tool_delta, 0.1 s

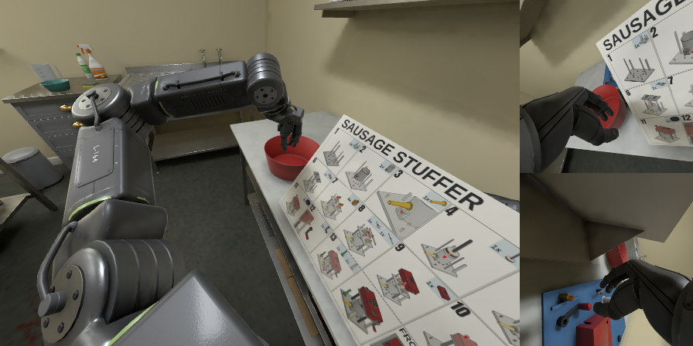R 461 363 254, 20 88 43, -83 -8 55, 25, tips 13 21 105, 20 58 106, 5 58 105, -8 34 56, -18 33 50. L 79 262 425, 0 100 -1, -65 -1 -76, 21, tips 12 -23 105, 20 -56 106, 5 -56 106, -8 -34 55, -18 -33 50. Base. Head 41 40. Camera 519, 0 65 76, 100 0 0

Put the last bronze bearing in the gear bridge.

R511509554493495476499t499500500i500499500m500500500r500499499l500500500 L500500500500500500501t500500500i500501500m500500500l500500500 B500500500 E500500
